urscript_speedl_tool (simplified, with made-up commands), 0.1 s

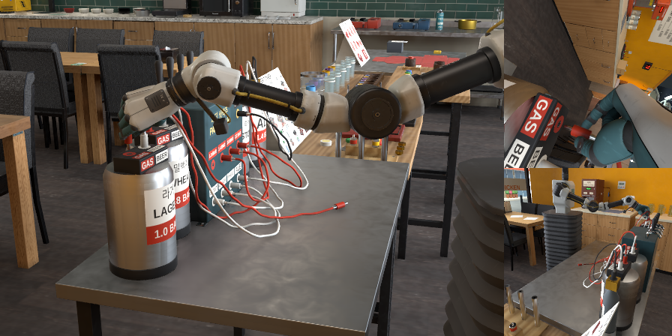R -251 321 1264, -55 56 62, -70 9 -71, 4, tips 16 33 124, 16 59 125, 7 45 62, -10 43 56, -22 42 51. Base. Camera 630, 0 30 95, 100 0 0

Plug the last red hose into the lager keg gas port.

speedl(in_tool([0.023, -0.004, 0.018, 0.00, 0.00, 0.00]), a=5)
rq_move(255)
set_thumb([0.000, 0.000, 0.000])
set_index([0.000, 0.000, 0.000])
set_middle([0.000, 0.000, 0.000])
set_ring([0.000, 0.000, 0.000])
set_little([0.000, 0.000, 0.000])
set_base([0.000, 0.000, 0.00])
